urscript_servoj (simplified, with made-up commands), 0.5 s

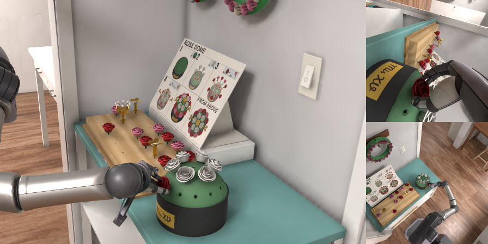R joints 144 124 46 94 -55 -72 -137, 396 -416 960, 81 9 -58, -4 100 9, 35, tips 12 13 104, 20 60 105, 5 62 105, -8 36 47. Torso joints 800. Base. Camera 35 -1230 1503, 42 82 -39, 89 -45 3
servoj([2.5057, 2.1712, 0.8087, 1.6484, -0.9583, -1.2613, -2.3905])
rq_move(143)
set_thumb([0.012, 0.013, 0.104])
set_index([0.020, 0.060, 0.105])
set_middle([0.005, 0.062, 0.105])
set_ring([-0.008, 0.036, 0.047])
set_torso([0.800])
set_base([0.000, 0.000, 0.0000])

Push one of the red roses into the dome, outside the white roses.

servoj([2.5116, 2.1660, 0.7980, 1.6441, -0.9572, -1.2553, -2.3928])
rq_move(118)
set_thumb([0.012, 0.009, 0.104])
set_index([0.020, 0.065, 0.105])
set_middle([0.005, 0.066, 0.105])
set_base([0.000, 0.000, -0.0002])
